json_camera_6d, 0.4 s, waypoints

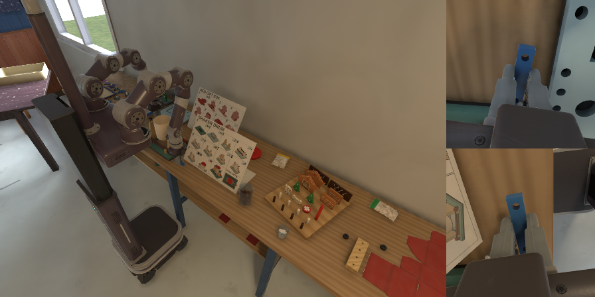R -254 76 1332, 0 75 66, -60 52 -60, 15. L -483 -230 1690, 0 75 66, 72 -46 52, 15. Base. Camera 993, 0 -76 -65
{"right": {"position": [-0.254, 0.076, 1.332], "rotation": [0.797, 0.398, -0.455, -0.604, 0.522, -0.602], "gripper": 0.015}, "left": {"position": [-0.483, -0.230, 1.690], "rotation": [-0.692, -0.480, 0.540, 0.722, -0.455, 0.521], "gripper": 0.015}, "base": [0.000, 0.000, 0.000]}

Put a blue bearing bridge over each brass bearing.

{"right": {"position": [-0.268, -0.016, 1.324], "rotation": [0.989, 0.103, -0.108, -0.149, 0.646, -0.749], "gripper": 0.000}, "left": {"position": [-0.474, -0.242, 1.599], "rotation": [-0.218, -0.641, 0.736, 0.976, -0.138, 0.169], "gripper": 0.000}, "base": [0.000, 0.000, 0.000]}
